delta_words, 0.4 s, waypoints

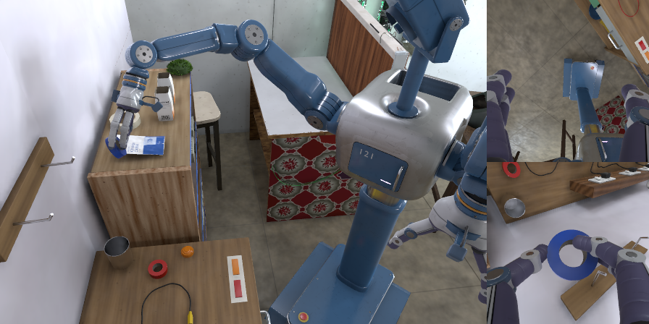R -321 573 741, -24 76 -60, 13 -59 -80, 40, tips 0 -30 145, 12 14 143, -12 40 147. L 327 521 342, 0 100 0, -78 0 62, 126, tips 0 75 145, 12 -74 147, -12 -74 147. Camera 1901, 0 65 76, 100 0 0

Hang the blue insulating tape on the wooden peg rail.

R left 39 up 26 near 76 tipnear 16 cw 17 tipleft 4 close 15t500519495i500500500m500468493 L right 0 tipaway 0
